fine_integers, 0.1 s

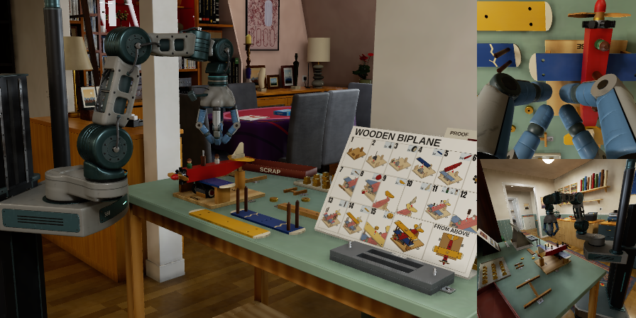R 435 211 205, 0 0 -100, -17 99 0, 19, tips 0 -20 156, 18 0 155, 0 18 155, -18 0 155. Base. Camera 850 -1364 470, -21 96 -20, 98 22 0
43460,21058,20537,2615,-31305,-55,1915,0,-2045,15580,1814,0,15505,0,1770,15528,-1828,0,15514,0,0,0

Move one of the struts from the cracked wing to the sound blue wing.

47778,18037,18920,2618,-31343,-28,1762,0,-1839,15562,1528,0,15435,0,1485,15459,-1544,0,15444,1,0,2
